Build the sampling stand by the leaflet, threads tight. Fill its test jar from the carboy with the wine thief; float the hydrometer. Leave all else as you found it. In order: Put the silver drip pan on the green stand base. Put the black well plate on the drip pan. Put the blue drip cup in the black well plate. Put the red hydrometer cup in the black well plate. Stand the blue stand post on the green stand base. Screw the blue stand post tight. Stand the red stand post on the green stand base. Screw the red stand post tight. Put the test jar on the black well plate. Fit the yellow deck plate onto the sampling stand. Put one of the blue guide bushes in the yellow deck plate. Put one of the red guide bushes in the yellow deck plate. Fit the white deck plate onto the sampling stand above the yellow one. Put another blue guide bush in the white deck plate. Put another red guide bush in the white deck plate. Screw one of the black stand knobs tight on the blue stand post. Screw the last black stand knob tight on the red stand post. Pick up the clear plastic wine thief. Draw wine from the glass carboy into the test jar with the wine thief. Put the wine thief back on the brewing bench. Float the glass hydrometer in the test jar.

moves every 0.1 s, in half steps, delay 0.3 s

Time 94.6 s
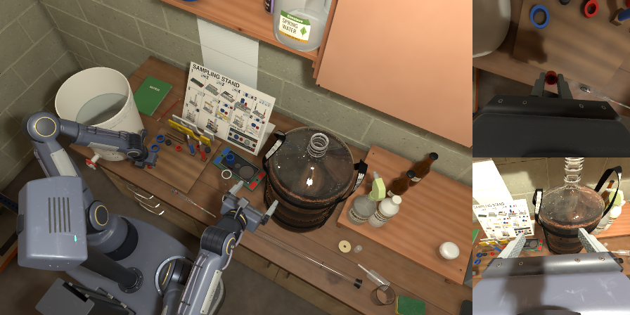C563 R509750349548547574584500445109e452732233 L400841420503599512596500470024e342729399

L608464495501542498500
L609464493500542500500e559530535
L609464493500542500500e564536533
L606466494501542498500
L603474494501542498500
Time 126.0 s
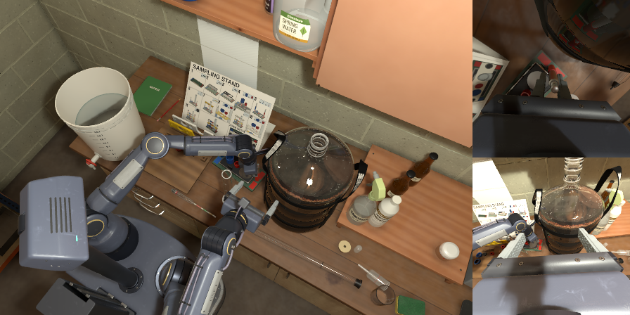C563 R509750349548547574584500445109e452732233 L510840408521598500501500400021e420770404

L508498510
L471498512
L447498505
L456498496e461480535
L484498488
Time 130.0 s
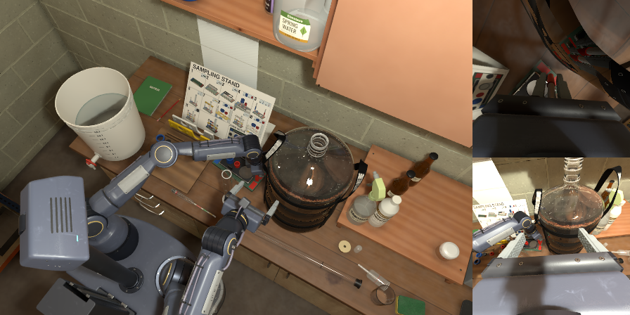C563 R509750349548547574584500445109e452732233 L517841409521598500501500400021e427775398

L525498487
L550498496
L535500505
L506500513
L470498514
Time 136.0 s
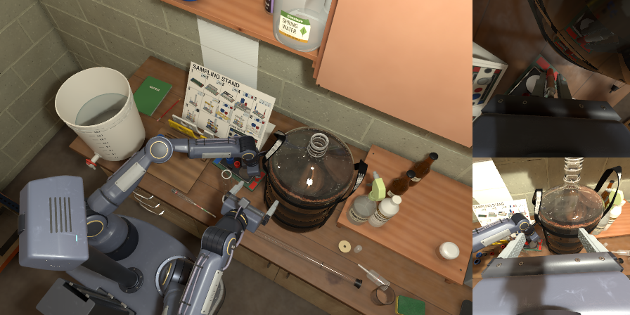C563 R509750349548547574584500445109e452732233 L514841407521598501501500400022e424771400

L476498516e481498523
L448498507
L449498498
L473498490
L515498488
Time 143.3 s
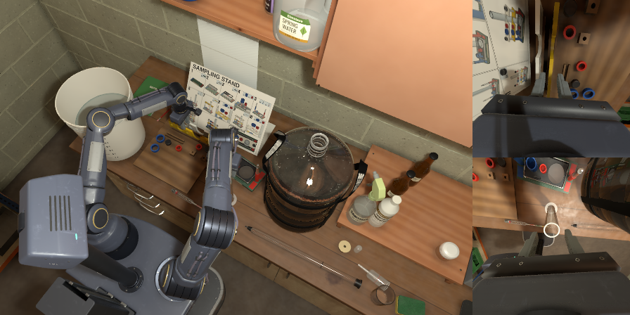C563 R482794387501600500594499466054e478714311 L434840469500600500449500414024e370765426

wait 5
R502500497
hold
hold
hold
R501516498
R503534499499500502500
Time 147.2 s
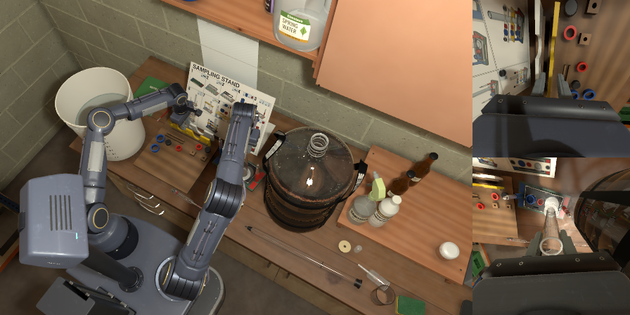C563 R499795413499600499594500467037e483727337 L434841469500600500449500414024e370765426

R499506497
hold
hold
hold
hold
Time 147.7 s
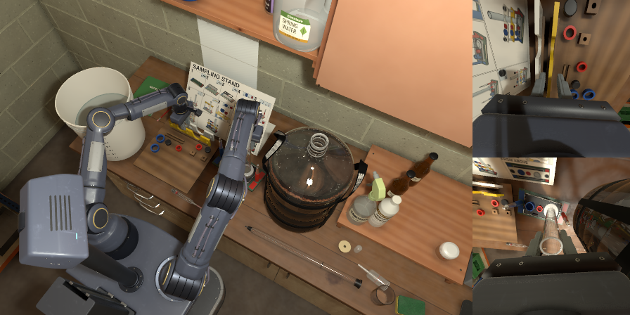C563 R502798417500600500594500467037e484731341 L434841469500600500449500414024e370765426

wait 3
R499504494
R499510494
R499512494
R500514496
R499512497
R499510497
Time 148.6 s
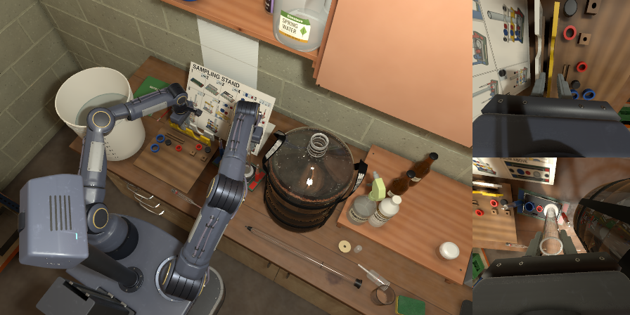C563 R502800417500600500594500467037e484731340 L434841469500600500449500414024e370765426

R499506497
R499502497
hold
hold
hold
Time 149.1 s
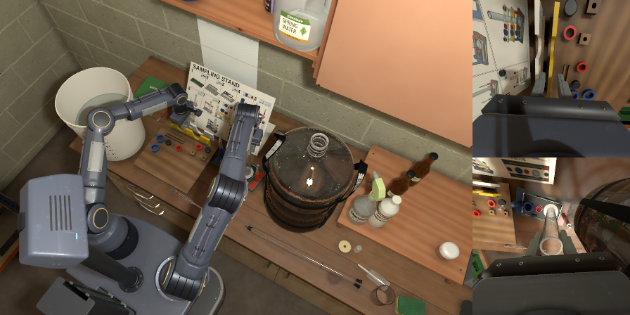C563 R502803417500600500594500467037e485731341 L434841469500600500449500414024e370765426

Le510488495
Le519474488
Le526468486
L499498497e527470484
Le530472483
Le530474483
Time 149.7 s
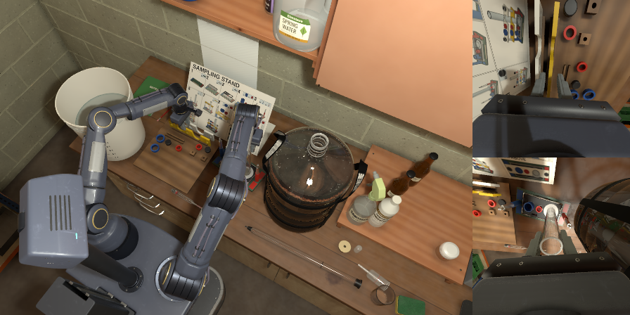C563 R502803417500600500594500467037e485731341 L434841469500600500449500414024e372762425

Le530478483
Le532480483
Le531484484
hold
hold
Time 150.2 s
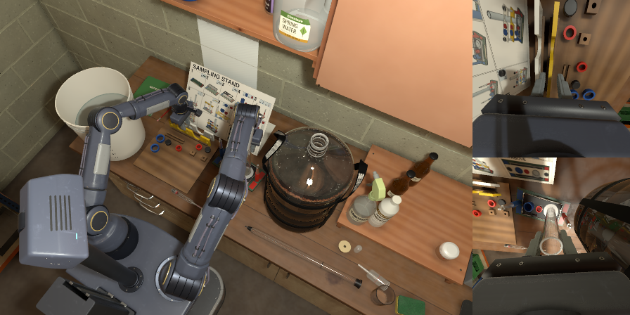C563 R502803417500600500594500467037e485731341 L434841469500600500449500414024e379754420

R498498499500500500515
R499500497
hold
hold
hold
hold
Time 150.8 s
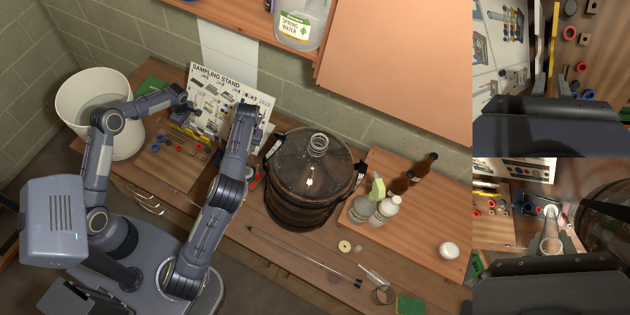C563 R502803417500600500594500467037e485731341 L434841469500600500449500414024e382751418

hold
R498474496 L499480497
R494436494500500500521 L499454497
R486422484504506498500 L499462497
R476440471510516495540 L498502496
R469454464513524494540 L499526497
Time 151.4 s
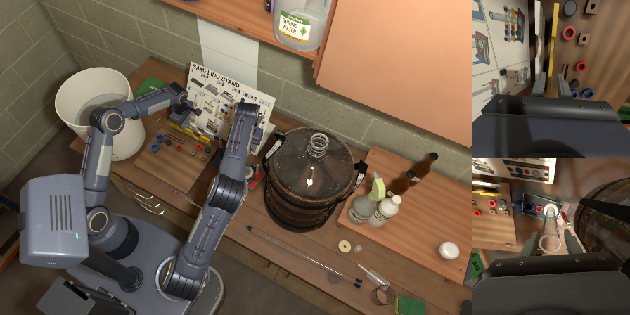C563 R502799417500600500594500467052e484731340 L434838469500600500449500414024e382751417

R465460459514526492538 L499528497
R466466460513522494500 L499518497
R472474466510518495513 L499508497
R482480477507512497500
R490488486504506498500 L498500499
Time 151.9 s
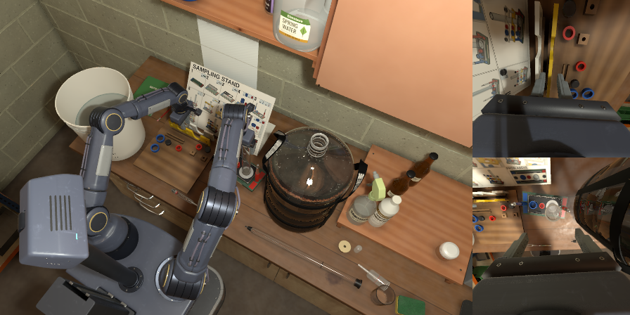C563 R494785408506599510587499451103e479720327 L434840469500600500449500414024e382750417

R494492491503504499500
hold
R498498496
hold
hold
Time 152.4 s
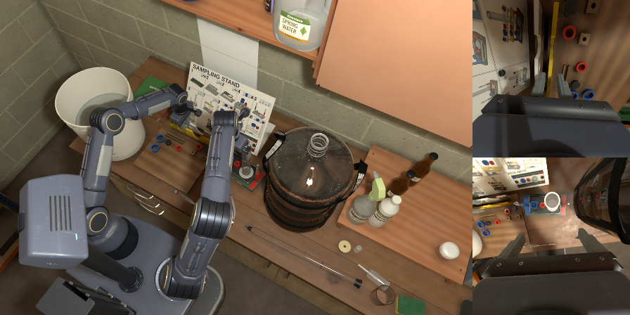C563 R490781404509599514583500444109e476715318 L434841469500600500449500414024e382751418

hold
R499498497
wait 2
L501512498
L503526499
L502536501
L500540500
L499534497
L499526497502500501477
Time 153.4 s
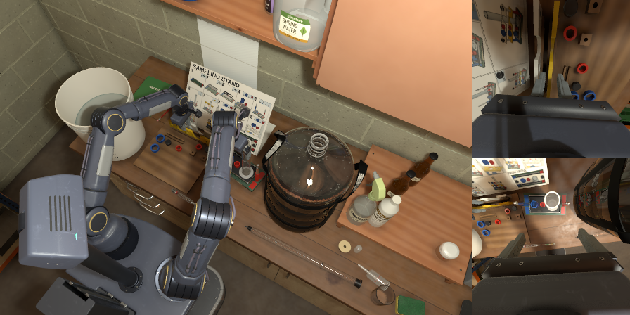C563 R490781404509599514583500444109e476715318 L434843469500600500449500414024e383753418

L499514497
L499504497
hold
hold
hold
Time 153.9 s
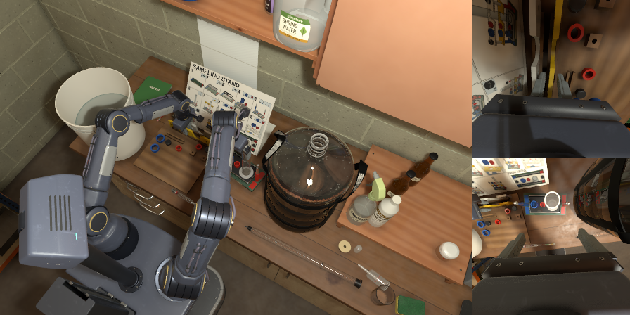C563 R490781404509599514583500444109e476715318 L434852469500600500449500414024e385757420

hold
hold
L499466497
L502432494502500497500
L509408482512502481500
L516400470522504464500
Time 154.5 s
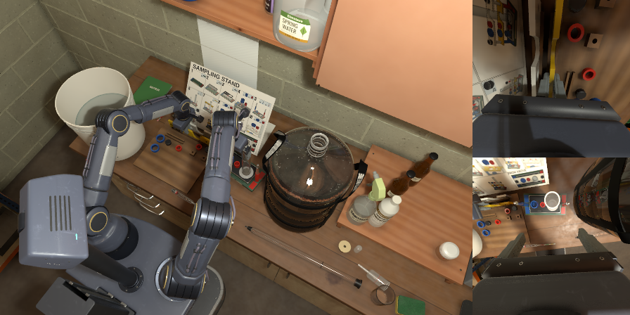C563 R490781404509599514583500444109e476715318 L434851469499600500449500414008e385757420

L522398464529506454500
L530400467532506449500
L541416481531504447500
L553426495535502441500
L560438510537500441500
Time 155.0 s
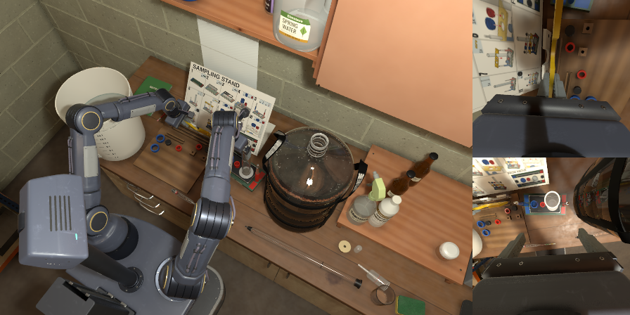C563 R490781404509599514583500444109e476715318 L439826463528594518451530418008e370737410

L566444516540500437500
L566456511538500439500
L569466499539498442500e534530533
L572482484542494460500e577522520
L570496471547486482500e617514503
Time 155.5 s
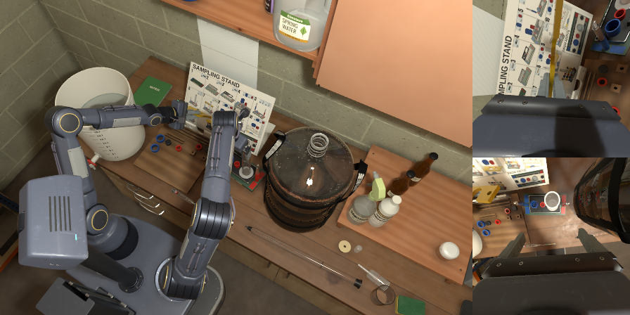C563 R490781404509599514583500444109e476715318 L454808464571555544480575437008e358730404

L573512456549480498500
L572524446548476507500
L575532438549474509500
L578530433546476510500
L581526428529484507500e618558463
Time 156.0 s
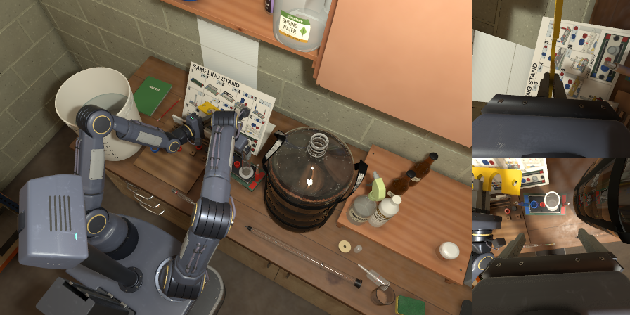C563 R490781404509599514583500444109e476715318 L473807457574515565504596473008e380735407

L581520428e582546467
L562514432503498499500e556530471
L536510435
L502506444
L476504452
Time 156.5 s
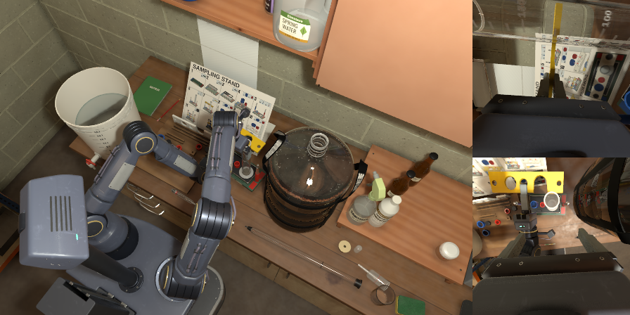C563 R490781404509599514583500444109e476715318 L494814439563500577500600500008e413747397

L467502458
L471504467
L484506480
L492508490
L497506498
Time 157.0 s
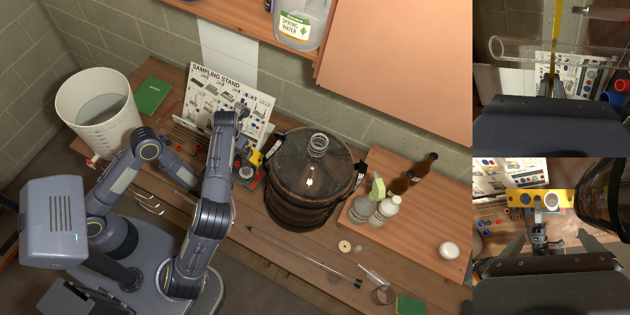C563 R490781404509599514583500444109e476715318 L492816425563500577500600500008e419748392

L498504499
hold
hold
L498498499
hold
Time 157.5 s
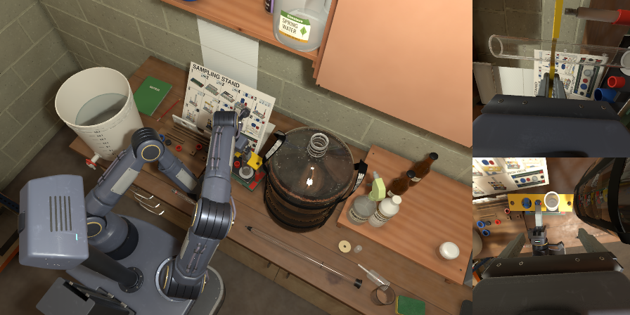C563 R490781404509599514583500444109e476715318 L491818424563500577500600500008e420749392

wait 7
L496498500
hold
hold
L498498499
hold
hold
L500500500
L501504498
L501506498
L498508499
L498510499
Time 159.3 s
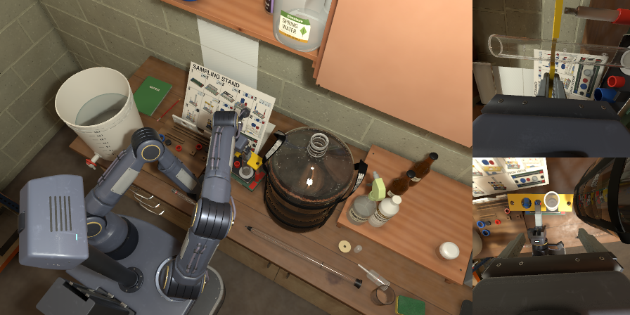C563 R490781404509599514583500444109e476715318 L491818424563500577500600500008e420749392

L498510499
L498508499
L498508499
L497510498
L497510498
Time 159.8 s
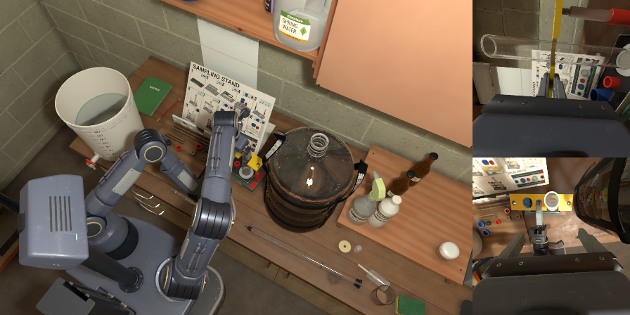C563 R490781404509599514583500444109e476715318 L491821424563500577500600500008e421751392

L498508499
L498508499
L498508499e499512509
L498508499
L498506499500502500500
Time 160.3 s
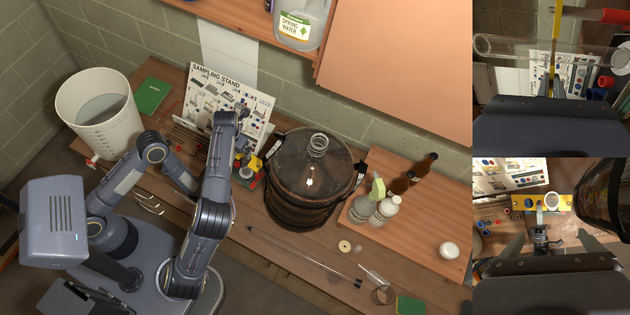C563 R490781404509599514583500444109e476715318 L491824424563500577500600500008e423754392

hold
hold
hold
L498510499
L498524499
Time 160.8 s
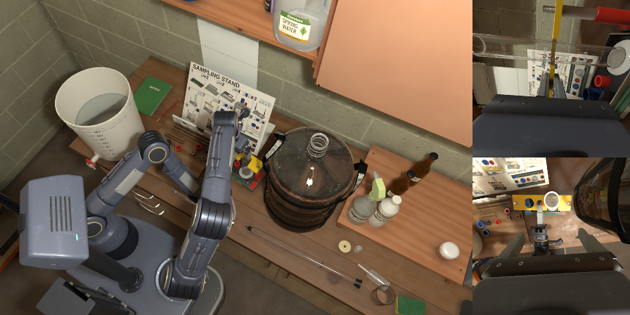C563 R490781404509599514583500444109e476715318 L491826424564500577500600500008e423756393

L498536499
L498542499
L498540499
L498532499
L498522499
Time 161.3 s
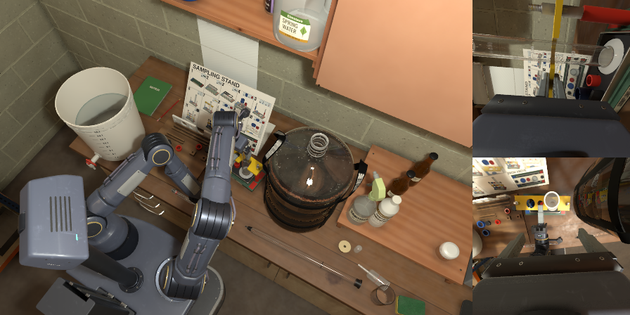C563 R490781404509599514583500444109e476715318 L491832424564500577500600500008e425760394

L498512499
hold
hold
L498500499500500500512
hold
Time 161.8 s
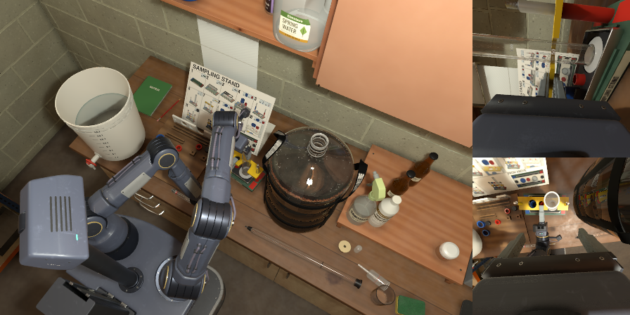C563 R490781404509599514583500444109e476715318 L491839424564500577500600500008e428767394

hold
hold
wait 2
R499496483 L481498485495502497500
R503492454 L452500463487506494500
R506488423501502498500 L435504464471514489505e460474536
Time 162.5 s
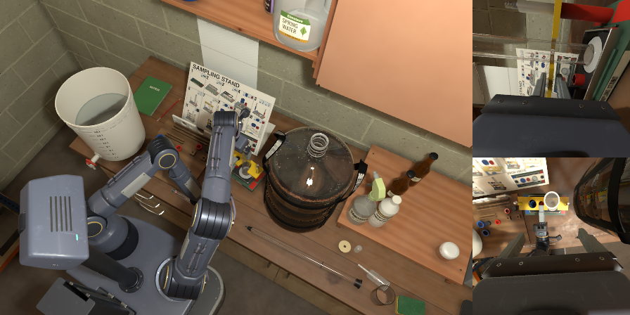C563 R490781404509599514583500444109e476715318 L491840424563500577500600500020e428767394

R510486402 L434506492452522482500e425466566
R511486393 L433508512438526478508e397460581
R509486392 L433506519435528476500
R508486401 L428500523432522476503
R506488419 L421494528430508484500
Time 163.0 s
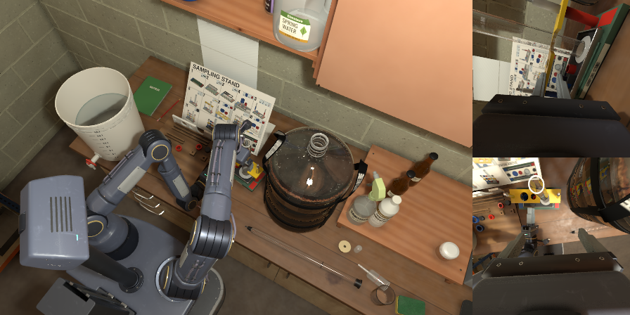C563 R492779389510598515582500443109e476712303 L479841419571510569507597478025e419762401

R505492444 L416488532428494490503
R502494463 L414486535427488492500
R501496479498500499500 L418486536428484495503
R500498488 L422490534430482498500
L426498531435476506500
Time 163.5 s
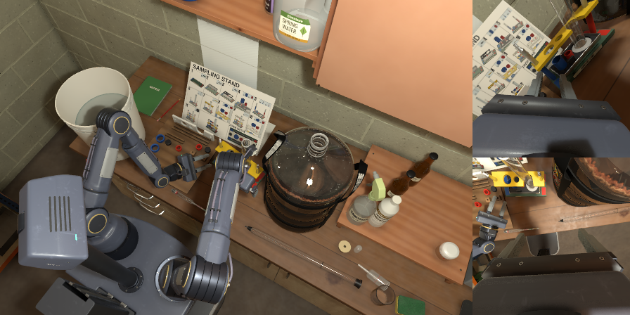C563 R495776365510598515582500443109e474711280 L459840426582533546518561423034e385749416

L425508533439466518500
L429514531443462526505
L435518525445462531500
L437520522445460531500
L437518517447458528500
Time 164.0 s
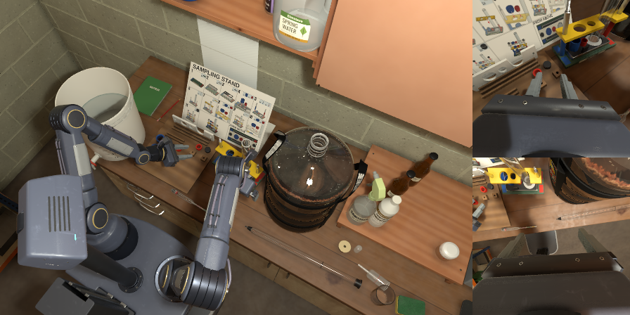C563 R495776363510598514582500443109e473711278 L438839436571562534539506408037e356736410

L435512516458450525505
L436508519474438522500
L439502518487430520500
L437500517490428520500
L437498514493430519504
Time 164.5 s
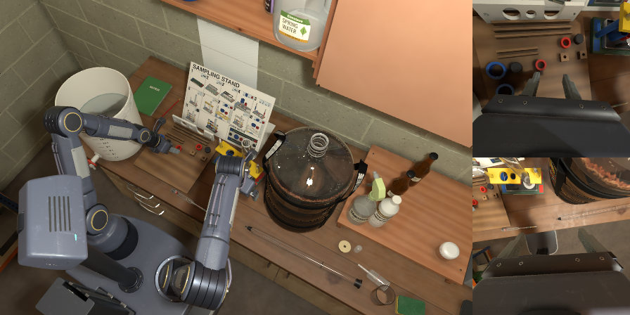C563 R495776363510598514582499443109e473711278 L420844442540590519574481435047e360728403

L437498514493430519500
L443498511494436517500
L455500507493448515500
L471504505496468510500
L483514504498486506500
